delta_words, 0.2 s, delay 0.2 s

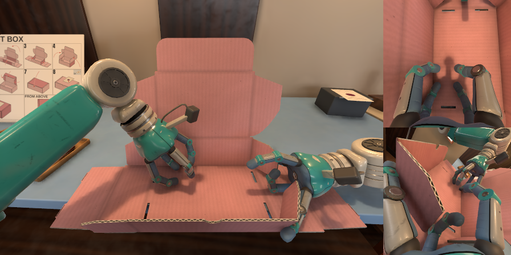R 122 258 217, -97 23 -2, -2 0 100, 126, tips 0 -96 108, 48 0 123, 0 101 104, 18 0 78. L -21 263 257, 50 86 2, 61 -34 -71, 41, tips 0 27 123, 26 0 123, 0 -27 123, -27 0 123. Base. Head 2 31. Camera 1127, 0 52 85, 100 0 0

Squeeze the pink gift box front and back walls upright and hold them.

R left 6 near 1 ccw 1t500505504i500500500m500490509r500500502 L left 2 down 14 near 2 tipnear 1 open 4t500500500i501500500m500496502r471500503 B500500500 E501499
